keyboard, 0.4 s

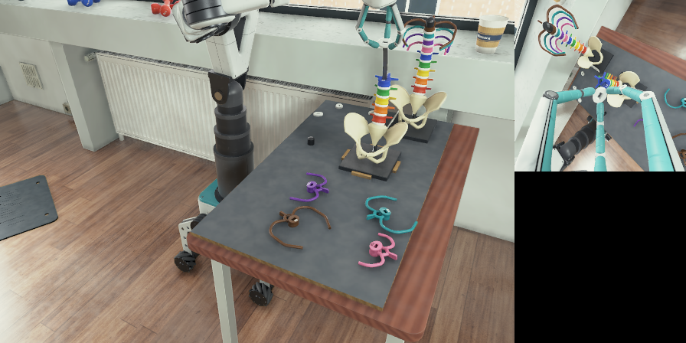R 319 317 1067, 29 84 46, -40 54 -74, 27, tips 0 -18 199, 17 10 200, -18 11 200. Base. Camera 1451, -2 55 83, 100 4 0

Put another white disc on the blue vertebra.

> d7 f21 w12 k3 j2 x15
